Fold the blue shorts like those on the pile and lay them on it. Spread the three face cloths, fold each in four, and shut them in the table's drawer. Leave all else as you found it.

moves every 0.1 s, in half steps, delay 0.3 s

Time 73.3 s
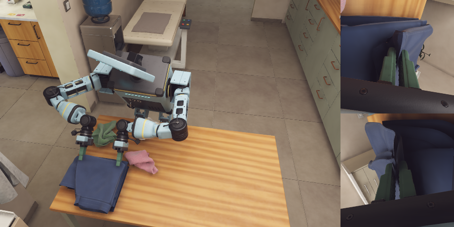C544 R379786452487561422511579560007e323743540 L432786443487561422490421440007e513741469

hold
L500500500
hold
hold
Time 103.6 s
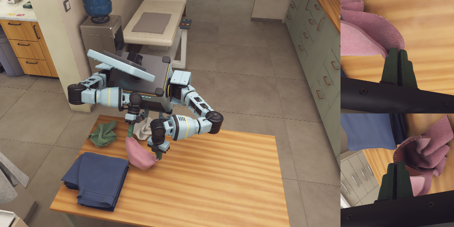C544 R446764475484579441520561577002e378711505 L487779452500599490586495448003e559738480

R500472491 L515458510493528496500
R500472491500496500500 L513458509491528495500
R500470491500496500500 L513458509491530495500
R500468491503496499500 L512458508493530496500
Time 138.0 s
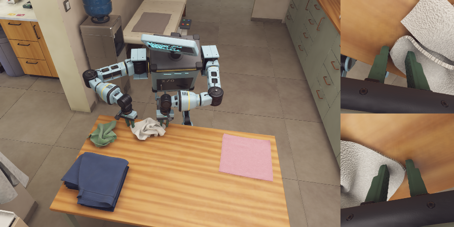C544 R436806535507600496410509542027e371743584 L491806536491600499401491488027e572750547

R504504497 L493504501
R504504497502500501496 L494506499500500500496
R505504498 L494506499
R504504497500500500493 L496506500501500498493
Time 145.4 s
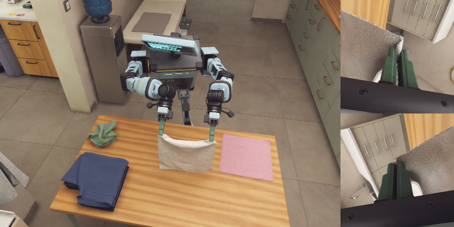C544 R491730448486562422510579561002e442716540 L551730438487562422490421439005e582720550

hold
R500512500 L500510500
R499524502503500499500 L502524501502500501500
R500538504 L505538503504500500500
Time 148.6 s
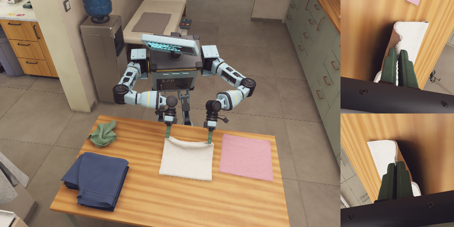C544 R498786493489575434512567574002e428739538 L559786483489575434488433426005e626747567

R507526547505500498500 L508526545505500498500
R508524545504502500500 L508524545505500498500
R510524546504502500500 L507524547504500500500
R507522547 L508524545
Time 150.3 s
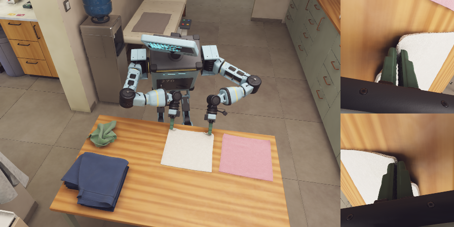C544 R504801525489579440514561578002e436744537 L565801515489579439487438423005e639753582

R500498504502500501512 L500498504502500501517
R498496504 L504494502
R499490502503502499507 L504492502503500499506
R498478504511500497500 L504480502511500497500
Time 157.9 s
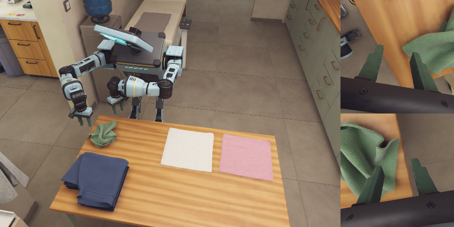C544 R370782514499600493401500515043e334736586 L416784547500600493430495429043e494735547

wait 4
R498498499
hold
hold
hold
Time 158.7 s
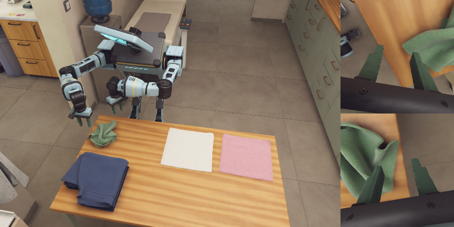C544 R370782514499600493401500512043e335736585 L416784547499600493429495430043e492735547

R502508496500498500500 L493508496
R503516490503494499500 L485516494499500502500
R502524483504490497500 L478524491
R505530478505488496500 L472528488500500504500
R506534480505486496500 L474532489
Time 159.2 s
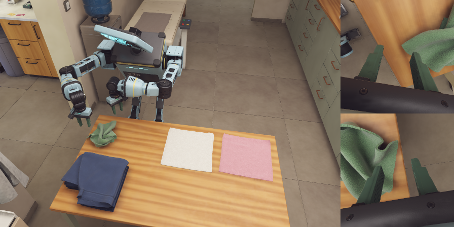C544 R370783513499600493401500512043e335737585 L415784547499600493429495430043e492736548

R504534484505486496497 L478534491500500504500
R503534490505488496500 L483534494500500504500
R503536495505488496500 L491534495500500504500
R502538496 L495534497
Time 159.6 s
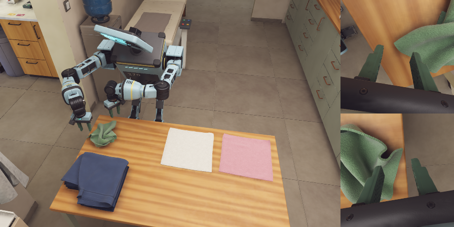C544 R370788510502600496400502504043e339740582 L410789545497600493429493430043e488739548

R501540498 L498534499
R500540500 L500536500
R500538500 L500536500
R500532500 L500528500
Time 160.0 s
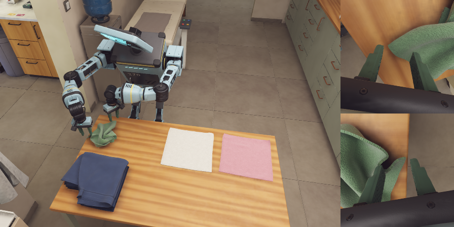C544 R371797508505600500400505495040e342743580 L407798544494600494430491430043e487743549

R500524500 L500520500
L501510498
R500506500
L500504500
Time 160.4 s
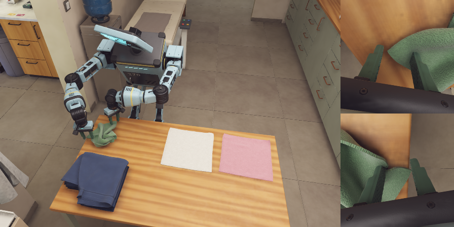C544 R371805508505600500400505495040e342747580 L407805544494600494430491430043e487747549

hold
R497504501
R497498501
R499492502
R498486504
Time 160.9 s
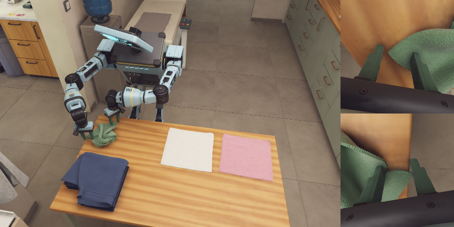C544 R371806508506600500400506495040e343748580 L407806544494600493430491430043e487748549

R496482507
R494490512e485484508
R492500516e481490510
R494508512e487502507
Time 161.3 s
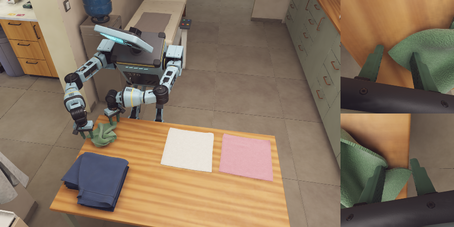C544 R371804508505600500400505495040e342747581 L407806544494600493430491430043e487748549

R497516505e496510503
R500516500
R500514500
R500508500
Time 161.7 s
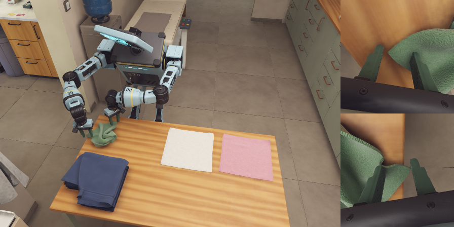C544 R370804511505600500400505495040e338746583 L407806544494600493430491430043e487748549

hold
hold
R500496500
R500486500
R498478499
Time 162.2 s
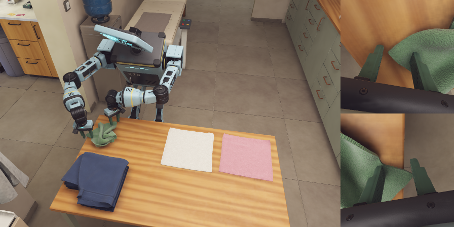C544 R370806511505600500400505495040e338747583 L407806544494600493430491430043e487748549

R498472499
R496476507
R493482514
R489490517
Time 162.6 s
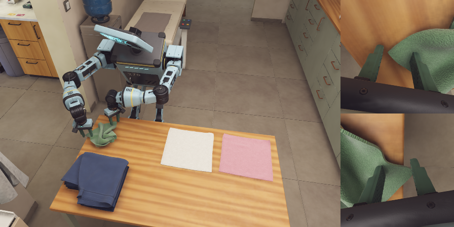C544 R369803511505600500400505495040e338746583 L407806544494600493430491430043e487748549

R490494515
R495498509
hold
R500500500
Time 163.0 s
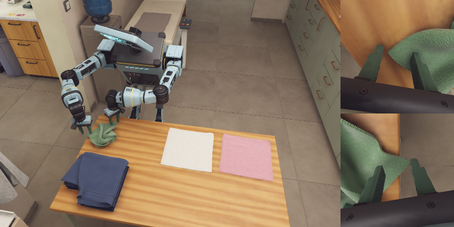C544 R368799514505600500400505495040e335744585 L407806544494600493430491430043e487748549

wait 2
R498506499
R497512501
R499518502501500498500
R499522502502500496500
R499524502500500496500
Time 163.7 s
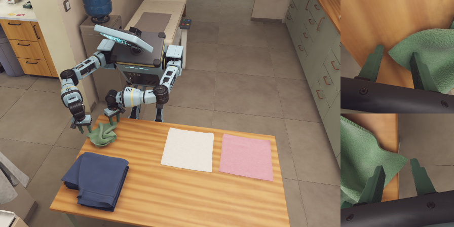C544 R367799515505600500400505495040e334744586 L407806544494600493430491430043e487748549

R498522504
R499518502
R499514502501500498500
hold
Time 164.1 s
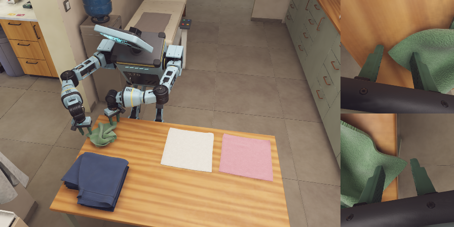C544 R367804516507600501400507495040e334747587 L407806544494600493430491430043e487748549

hold
hold
R502502501500500500496 L498504499503500499495
R504502500500500500491 L497502496503500499490
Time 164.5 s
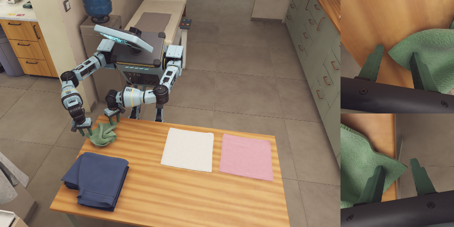C544 R367806516509600500400509495040e333748587 L407806544494600493430491430043e487748549

L497504496
R504502500500500500487 L497504496500500500495
R504502500 L497504496
R504502500500500500488 L497504496500500500496
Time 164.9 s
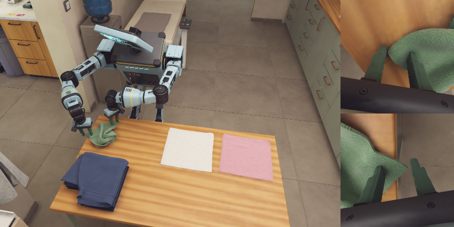C544 R367806516509600500401509495040e333748587 L407806543494600494430491430033e487748549

R503502499 L496504495
R505504498500500500495 L496504495501500498495
R505504498
R504504500502500501496 L496504498500500500495
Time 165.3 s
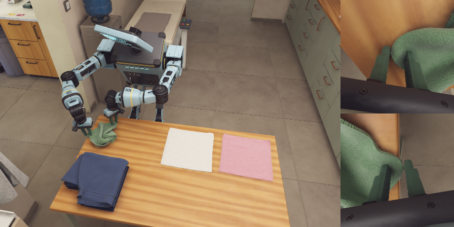C544 R368806516509600500401509495023e333748587 L406806542493600493429490430024e486748549

R504504500 L496504495
R504504500500500500493 L496506495503500499493
R507504499500498500493 L494504495503500499493
R506504501500500500495 L495506497
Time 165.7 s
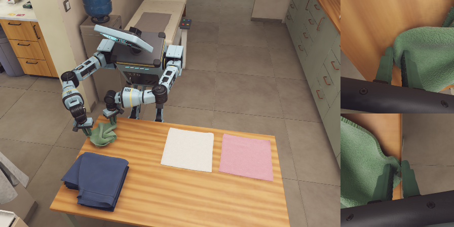C544 R369806516509600501400509495014e334748587 L405806542494600493429490430014e485748550

R504504500 L496506495
hold
hold
hold
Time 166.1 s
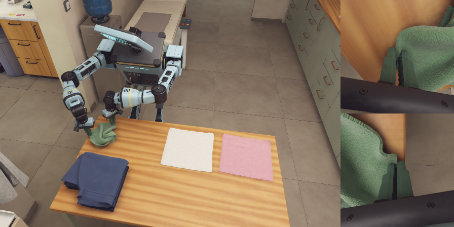C544 R371806516509600501401509495002e334748586 L404806541494600494429491430006e484748550

R501494498499506502500 L505496498500498500500
R503482499499514502500 L513484497498496499500
R504468502498520504500 L521468495498492499500
R505456503496526503500 L526456493498488499490
R505450503496530503500 L526452493498488499500
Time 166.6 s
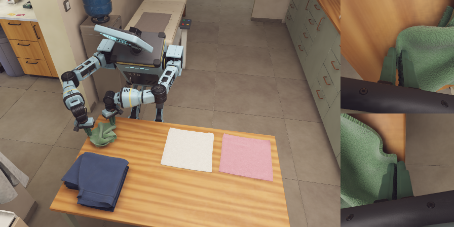C544 R371806516509600500400509497002e334748586 L405805541494600494430491429006e484747550

R505452503496532503500 L527452491499488497500
R506452501496530503500 L527452491499488497500
R507452499496530503500 L527452491498488499500
R509452500496530503500 L527454491498490499500
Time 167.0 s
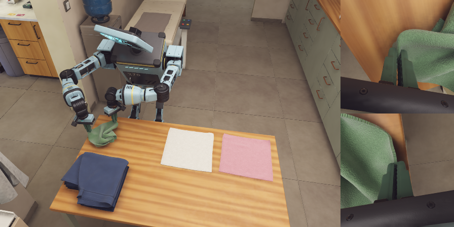C544 R372797517506600496401507515002e333744587 L410797539495600492435491425004e489743548

R508454502496530503500 L528454490498490499500
R509454500496530503500 L528454490498488499500
R510456498496530503500 L528454490498486499500
R512454499495528497500 L529456488495482502500
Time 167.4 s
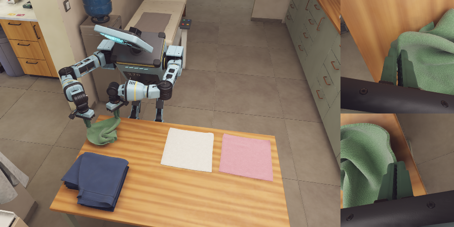C544 R373787517503600493406505535002e332739587 L415788537497599490441490420004e494737547

R514454498490526493500 L527456487489482503500
R514454498489528490500 L526456484489480503500e527468500
R515456497489528490500e494480508 L526454484489480503500
R515456497489526490500e497474505 L526454484489480503500
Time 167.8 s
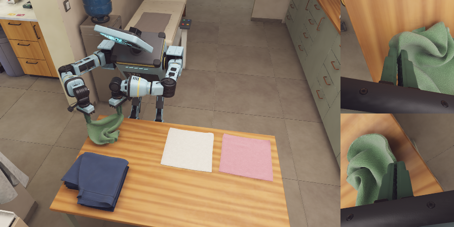C544 R376776517500599488418507557002e333734586 L422776535498599488450488414004e499731547

R517454498489526490500e497480505 L527454482488480505500
R518454496489528490500 L527456482488482505500
R518458496491528491500 L529458483487482503500
R521454495489526490500 L528452481487480503500
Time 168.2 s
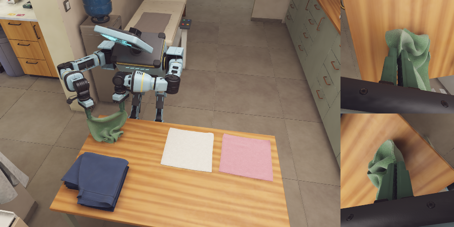C544 R379766516504598480432517571002e332730588 L428766531498598479463480409004e505725547

R521456495489526490500 L528454481488480505500e522464509
R522456496489528490500 L528456481488480505500e527454514
R522456496489528490500 L528456481488480505500e522458514
R522456496489526490500 L529456479488480505500
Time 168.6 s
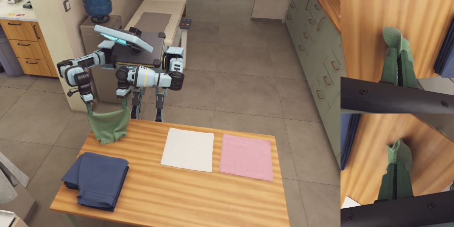C544 R383756515506596471449528582002e333726588 L434756527499595470477470407004e510719548

R523458494489526490500 L529456479487480503500
R523458494489526490500 L527456478487480503500
R522458496489526490500 L526458480488482505500
R518466496493522492500 L523466482491486504500
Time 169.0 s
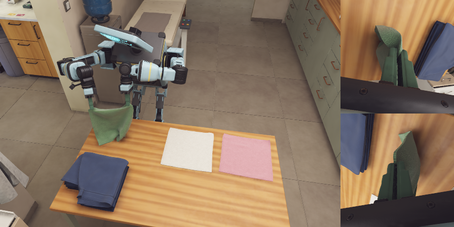C544 R388746514506592462469538587002e335722587 L440747523500592462492462408004e515711551

R513476496494516495500 L518476487492488503500
R506488497 L508488493
L503496499
hold
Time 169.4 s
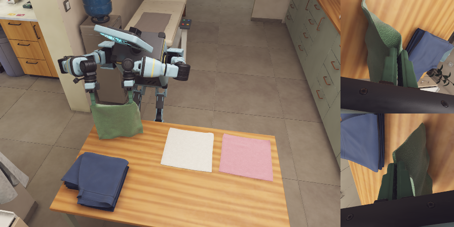C544 R393737513505589455489546588002e338718586 L446738518503589455505454411004e518707552

R500500500500502500500
L500500500
hold
hold
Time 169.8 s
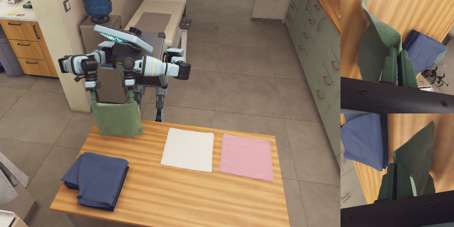C544 R394736513504588453492547588002e339717586 L447736517504588453508453412004e519706553

hold
hold
L498500499
hold
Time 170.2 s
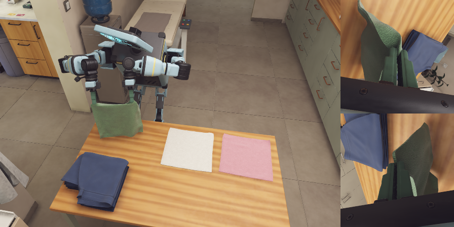C544 R394736513504588453493547588002e339717586 L447736517504588453507453412004e519706553

hold
hold
hold
hold
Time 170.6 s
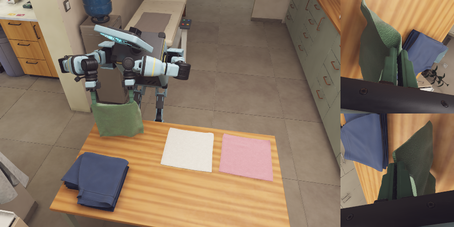C544 R394736513504588453493547588002e339717586 L447736517504588453507453412004e518706553

hold
hold
hold
hold
